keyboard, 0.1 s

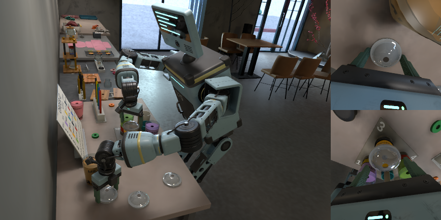R -112 641 1075, 7 98 19, -94 0 33, 95. L -161 770 711, 0 100 1, 61 -1 79, 83. Base. Camera 784, 5 46 89, 99 -10 0

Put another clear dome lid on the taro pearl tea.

R> r1 w1 x17 L> x2
